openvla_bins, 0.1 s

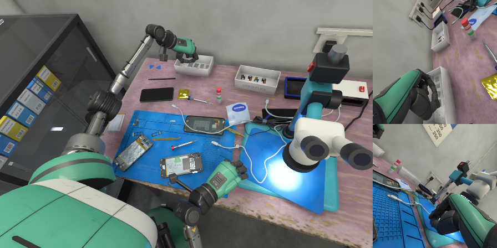R 158 145 648, 61 6 79, 46 -84 -29, 0, tips 13 40 123, 22 48 125, 4 50 125, -12 51 122, -28 53 109. L 12 -282 911, 12 32 94, -99 14 8, 0, tips 17 -40 106, 20 -51 107, 7 -44 65, -10 -42 58, -22 -41 53. Camera 694, -15 -52 -84

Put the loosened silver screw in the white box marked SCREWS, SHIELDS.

128 128 128 128 128 128 1 128 128 128 128 128 128 128 128 128 128 128 128 128 128 128 131 123 131 136 130 136 0 128 128 128 128 128 128 128 128 128 128 128 128 128 128 128
